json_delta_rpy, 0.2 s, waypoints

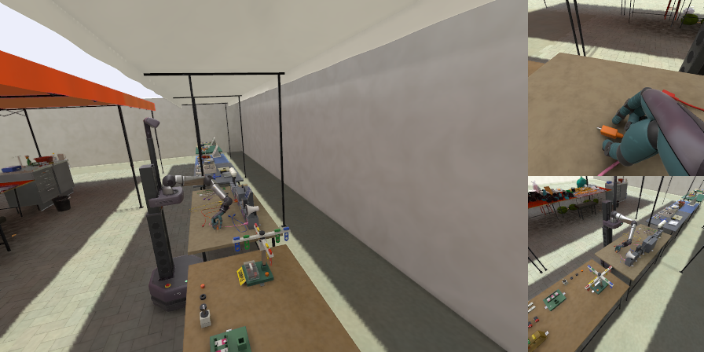R 405 -350 15, -4 -56 -83, -100 7 0, 16, tips 16 25 124, 15 68 125, 7 44 74, -10 40 66, -21 39 60. Base. Camera 327 -2023 882, 28 92 -27, 95 -30 -5

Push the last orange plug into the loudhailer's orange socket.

{"arm": {"position": {"x": 0.0, "y": -0.3, "z": -1.7}, "thumb": {"thumb_x": 0.1, "thumb_y": 0.0, "thumb_z": 0.0}, "index": {"index_x": -0.1, "index_y": -0.3, "index_z": 0.0}, "middle": {"middle_x": 0.0, "middle_y": 0.1, "middle_z": 0.2}, "ring": {"ring_x": 0.0, "ring_y": 0.1, "ring_z": 0.0}, "little": {"little_x": -0.2, "little_y": 0.4, "little_z": -0.4}}, "base": {"forward": 0.2, "left": 0.0, "turn_left": 0.0}}
